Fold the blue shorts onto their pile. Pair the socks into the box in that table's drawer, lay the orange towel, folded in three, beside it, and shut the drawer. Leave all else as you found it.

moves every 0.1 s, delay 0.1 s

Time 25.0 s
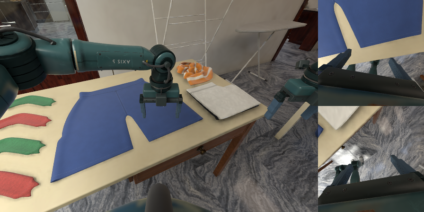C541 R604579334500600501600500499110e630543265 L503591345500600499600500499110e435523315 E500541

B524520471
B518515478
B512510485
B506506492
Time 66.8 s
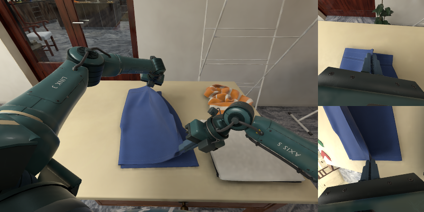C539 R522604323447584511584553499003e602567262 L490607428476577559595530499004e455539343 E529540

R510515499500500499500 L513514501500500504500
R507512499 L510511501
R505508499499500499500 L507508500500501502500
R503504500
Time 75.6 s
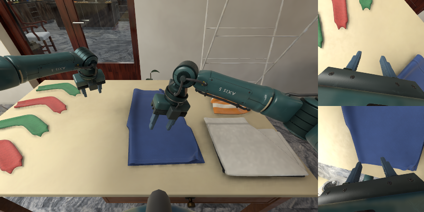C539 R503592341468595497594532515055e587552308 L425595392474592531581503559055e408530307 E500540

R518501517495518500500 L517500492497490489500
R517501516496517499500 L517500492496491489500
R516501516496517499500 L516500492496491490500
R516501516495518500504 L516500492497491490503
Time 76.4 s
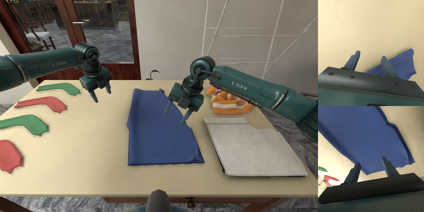C539 R517593354468595501587530462062e592552306 L439595385497598517559488580062e408532308 E500540

R510501514495518500500 L517500493496491489500
R509502514496517500500 L517500493497491489500
R508502513496517499500 L518500493497491490500
R507502512495518499503 L518500492497491490503
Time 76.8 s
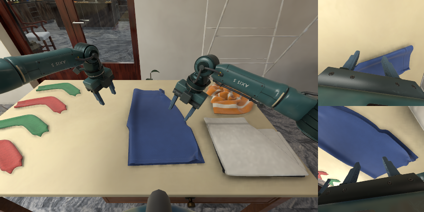C539 R521594360469595503575526439065e592552306 L446595382510599513546484587065e407533307 E500540

R506502512495518500500 L518500492497491489500
R505502512496517500500 L517500493497491489500
R503502512496517500500 L517500494496491490500
R502503511495518499500 L518501493496491490500
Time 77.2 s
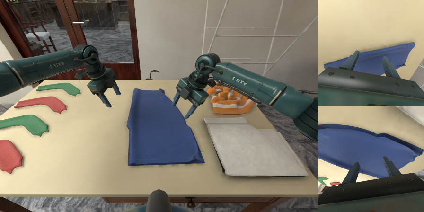C539 R523594365470595504556522420068e590551307 L454595379523597510531483594068e405535306 E500540

R501504511494518499500 L518502493496491493500
R501506511494517500500 L518504493495491496503
R500511510494517501500 L519509494494491498500
R500515510493517500500 L519515494494491499500
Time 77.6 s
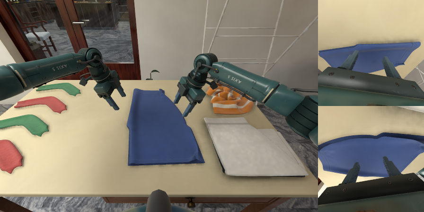C539 R523597369470595503533514407068e586552308 L461597376529595507517488598071e407537307 E500540

R500518509493517500500 L518519494494492499500
R500519509494516500500 L518520494494492499500
R500518507495514500500 L516518496495493500500
R500516506495512500500 L513516497496494500500
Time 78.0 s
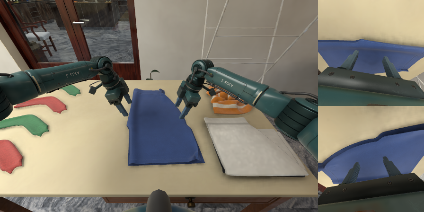C539 R523604373471596501513505401068e582554309 L468604373530595502506496600071e410540309 E500540

R500512504496509500500 L509512497497496500500
R500508503498506500500 L507508497498497499500
R500504502499503500500 L504504499
hold
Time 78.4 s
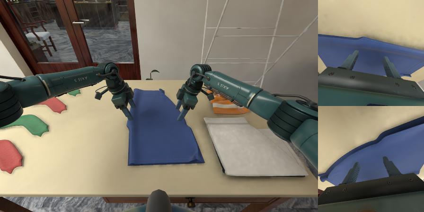C539 R523609374471596500500500400068e579556310 L472608372530595500500500600071e414543310 E500540

L500500500
hold
R500500500 L500501500
R500503500 L500505501
R501508500 L500510501
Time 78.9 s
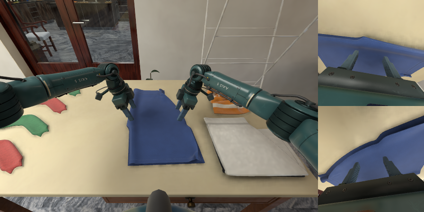C539 R523609374471596500500500400068e579556310 L472609372530595500500500600071e414543310 E500540

R501514499 L501515500499500501500
R501517499 L502519500
R501515500501501500500 L502518500
R501511500 L500513501
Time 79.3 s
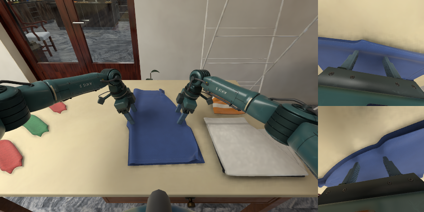C539 R524615374471596500500500400068e578559309 L473616372529596499500501600071e416547311 E500540

R500506500500500500500 L500506500500500500497
L500502500501500500496
L501500500501500500509
hold
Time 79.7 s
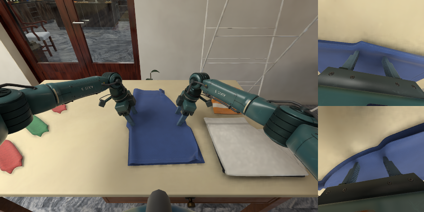C539 R524617374471596500500500400068e578560309 L473618372529596500500500600067e417548311 E500540

hold
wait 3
R500502500 L500502501
R499504500 L501504501
R498505499 L501504500
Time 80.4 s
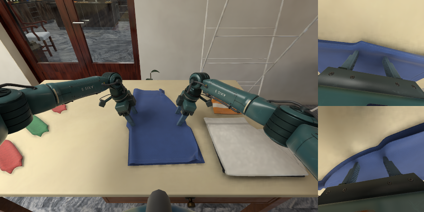C539 R524617374471596500500500400068e578560309 L473619372529596500500500600069e417548311 E500540

R498504500 L501504500
R499503500 L501504500
R499504500 L501504500
L501504500
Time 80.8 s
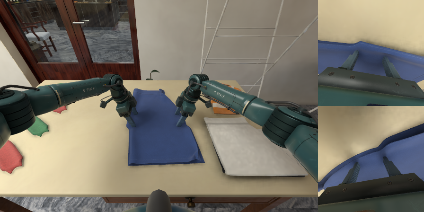C539 R523618374471596500500500400068e577560309 L473620373529596500500500600069e418549311 E500540

L501505500
L501505500
L501505500
R498504500
R498504500500500500496 L501505500500500500494
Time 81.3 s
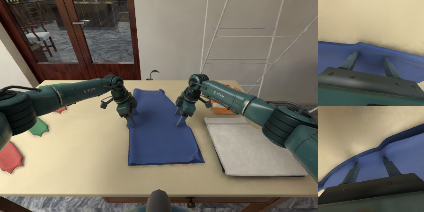C539 R523618375471596501500501400068e577560310 L474621373529596500500500600069e418549311 E500540

hold
R500505500500500500497 L501504500
hold
R500504500500500500496 L500505500500500500494
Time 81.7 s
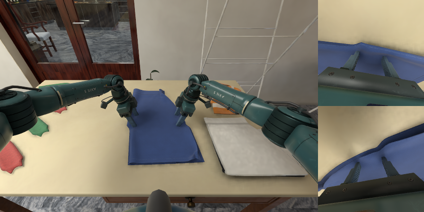C539 R523618375471596501500501400062e577560310 L474621373529596500500500600063e418549311 E500540

R500505500
R500505500499500500497
hold
R500505500500500500495 L500505500499500500493
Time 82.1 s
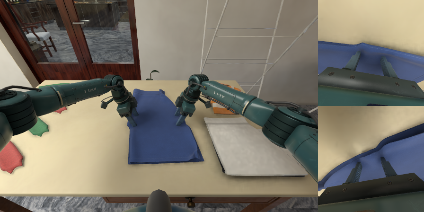C539 R523618375470596500500500400056e577560310 L474621373529596500500500600058e418549312 E500540

hold
hold
hold
R500505500499500500494 L500505500500500500493
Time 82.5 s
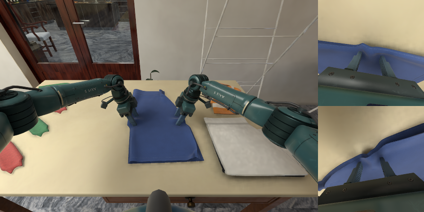C539 R523618375470595501500501400051e578560309 L474621373529596500500500600051e418549312 E500540

hold
R500505500500500500497
hold
R500505500500500500495 L499505500500500501493
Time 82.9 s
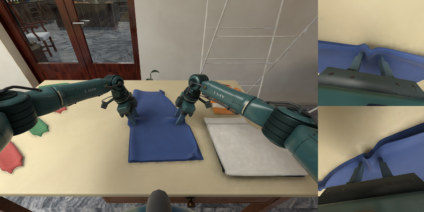C539 R523618375470595501500501400043e578560309 L474621373530596500500500600044e418549312 E500540

hold
hold
hold
R501505500499500499493 L499505500499500500493
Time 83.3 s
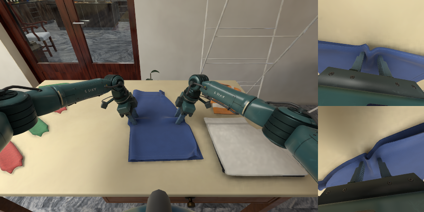C539 R523618375470595501500501400038e578560309 L474621373529596500500500600038e418549312 E500540

hold
L499505500500500500500
R500505500500500500500
R500505500500500500493 L499506500500500500493
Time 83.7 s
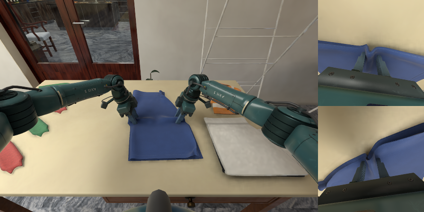C539 R523618375470595501500501400032e577560310 L474621373530596500500500600031e418549311 E500540

hold
hold
L499505499
R501506500499500500494 L499505499499500501494
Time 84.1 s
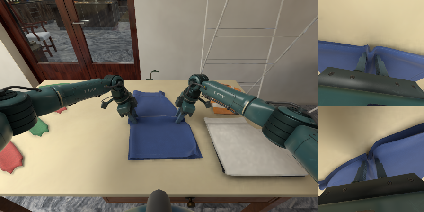C539 R523618375470595501500501400025e577560309 L474621373530595500500500600025e418549311 E500540

L499506500
hold
hold
R500505500500500499493 L499505500500500500492
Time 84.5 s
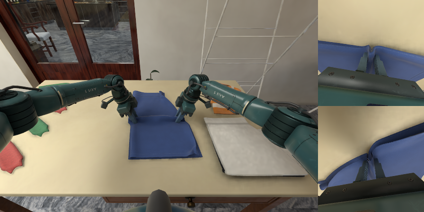C539 R523618375470595501500501400020e577560310 L474621373529596500500500600020e418549312 E500540

hold
hold
hold
R501506499499500500494 L499506500499500501494
